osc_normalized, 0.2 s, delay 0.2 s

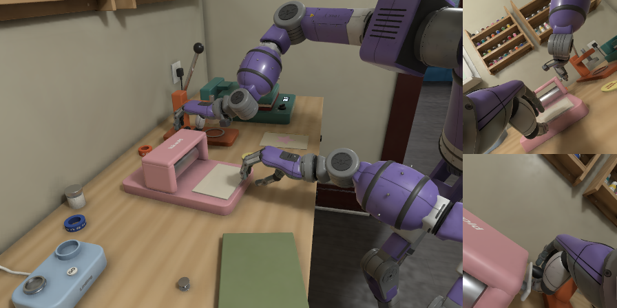R 532 -573 852, 35 -45 -82, 51 -65 57, 28, tips 15 25 124, 21 68 125, 4 68 125, -12 69 122. L 470 -263 823, 40 -54 -74, -45 59 -67, 21, tips 15 -29 124, 21 -65 125, 4 -65 126, -12 -66 122. Camera 839 311 1248, -42 -78 -47, -87 49 -4

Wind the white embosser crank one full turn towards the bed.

[-0.013, 0.012, -0.001, 0.000, 0.000, 0.000, 0.46, 0.000, 0.000, 0.000, 0.000, 0.000, 0.000, 0.000, 0.000, 0.000, 0.000, 0.000, 0.000, 0.023, -0.023, -0.019, -0.009, -0.010, -0.042, 0.54, 0.000, 0.000, 0.000, 0.000, 0.000, 0.000, 0.000, 0.000, 0.000, 0.000, 0.000, 0.000]
